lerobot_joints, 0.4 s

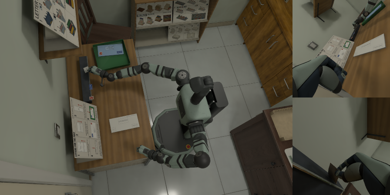R joints 75 38 81 43 -16 41 -83, 765 -478 908, 66 -45 -61, 49 -35 80, 0, tips 12 35 104, 14 44 105, 5 37 54, -8 35 48. L joints 164 38 -14 129 -23 0 -67, 469 228 961, 28 -20 -94, -74 57 -34, 0, tips 18 -37 68, 14 -40 105, 5 -37 62, -8 -33 56. Torso joints 655. Base. Camera 587 471 2589, -13 -35 -93, -98 19 7
{"right_j1.pos": 75.5, "right_j2.pos": 38.1, "right_j3.pos": 81.2, "right_j4.pos": 43.2, "right_j5.pos": -16.0, "right_j6.pos": 41.5, "right_j7.pos": -82.8, "right_grip.pos": 0, "right_thumb_x.pos": 12.3, "right_thumb_y.pos": 34.9, "right_thumb_z.pos": 103.5, "right_index_x.pos": 13.9, "right_index_y.pos": 44.1, "right_index_z.pos": 104.8, "right_middle_x.pos": 5.4, "right_middle_y.pos": 37.3, "right_middle_z.pos": 53.6, "right_ring_x.pos": -8.2, "right_ring_y.pos": 34.8, "right_ring_z.pos": 48.1, "left_j1.pos": 164.2, "left_j2.pos": 37.6, "left_j3.pos": -14.4, "left_j4.pos": 128.9, "left_j5.pos": -22.6, "left_j6.pos": 0.2, "left_j7.pos": -67.0, "left_grip.pos": 0, "left_thumb_x.pos": 17.9, "left_thumb_y.pos": -37.0, "left_thumb_z.pos": 67.5, "left_index_x.pos": 14.5, "left_index_y.pos": -40.2, "left_index_z.pos": 104.6, "left_middle_x.pos": 4.9, "left_middle_y.pos": -36.5, "left_middle_z.pos": 62.2, "left_ring_x.pos": -8.1, "left_ring_y.pos": -33.3, "left_ring_z.pos": 55.5, "t1.pos": 654.8, "forward.pos": 0.0, "left.pos": 0.0, "turn_left.pos": 0.0}

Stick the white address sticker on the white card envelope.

{"right_j1.pos": 78.4, "right_j2.pos": 40.9, "right_j3.pos": 84.8, "right_j4.pos": 46.5, "right_j5.pos": -12.9, "right_j6.pos": 41.1, "right_j7.pos": -86.1, "right_grip.pos": 0, "right_thumb_x.pos": 13.3, "right_thumb_y.pos": 38.9, "right_thumb_z.pos": 102.5, "right_index_x.pos": 13.9, "right_index_y.pos": 42.1, "right_index_z.pos": 103.8, "right_middle_x.pos": 5.4, "right_middle_y.pos": 36.9, "right_middle_z.pos": 55.2, "right_ring_x.pos": -8.2, "right_ring_y.pos": 35.9, "right_ring_z.pos": 48.5, "left_j1.pos": 164.3, "left_j2.pos": 37.6, "left_j3.pos": -14.4, "left_j4.pos": 128.9, "left_j5.pos": -22.6, "left_j6.pos": 0.1, "left_j7.pos": -67.0, "left_grip.pos": 0, "left_thumb_x.pos": 17.9, "left_thumb_y.pos": -37.6, "left_thumb_z.pos": 67.1, "left_index_x.pos": 14.5, "left_index_y.pos": -40.0, "left_index_z.pos": 104.8, "left_middle_x.pos": 4.8, "left_middle_y.pos": -36.0, "left_middle_z.pos": 62.9, "left_ring_x.pos": -8.1, "left_ring_y.pos": -33.3, "left_ring_z.pos": 55.4, "t1.pos": 654.4, "forward.pos": -0.1, "left.pos": 0.0, "turn_left.pos": 0.0}
